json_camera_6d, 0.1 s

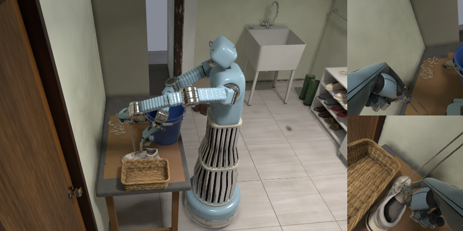R -144 192 1932, 39 71 59, -92 34 21, 0, tips 34 119 86, 32 167 127, 6 63 69, -9 58 63, -21 58 57. L -264 41 1778, 23 73 64, 74 30 -60, 0, tips 16 -84 125, 19 -93 128, 6 -70 80, -10 -65 57, -22 -62 51. Camera 1477, 1 -79 -61
{"right": {"position": [-0.144, 0.192, 1.932], "rotation": [0.053, 0.622, -0.781, -0.919, 0.337, 0.207], "gripper": 0.000, "thumb": [0.034, 0.119, 0.086], "index": [0.032, 0.167, 0.127], "middle": [0.006, 0.063, 0.069], "ring": [-0.009, 0.058, 0.063], "little": [-0.021, 0.058, 0.057]}, "left": {"position": [-0.264, 0.041, 1.778], "rotation": [0.637, -0.610, 0.471, 0.737, 0.302, -0.605], "gripper": 0.000, "thumb": [0.016, -0.084, 0.125], "index": [0.019, -0.093, 0.128], "middle": [0.006, -0.070, 0.080], "ring": [-0.010, -0.065, 0.057], "little": [-0.022, -0.062, 0.051]}}

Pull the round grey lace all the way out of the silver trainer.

{"right": {"position": [-0.148, 0.194, 1.936], "rotation": [0.053, 0.622, -0.781, -0.919, 0.337, 0.206], "gripper": 0.000, "thumb": [0.035, 0.119, 0.087], "index": [0.031, 0.167, 0.127], "middle": [0.006, 0.063, 0.068], "ring": [-0.009, 0.058, 0.063], "little": [-0.021, 0.058, 0.057]}, "left": {"position": [-0.264, 0.041, 1.778], "rotation": [0.637, -0.609, 0.472, 0.737, 0.302, -0.605], "gripper": 0.000, "thumb": [0.019, -0.105, 0.115], "index": [0.022, -0.071, 0.119], "middle": [0.007, -0.070, 0.076], "ring": [-0.010, -0.065, 0.057], "little": [-0.021, -0.062, 0.051]}}
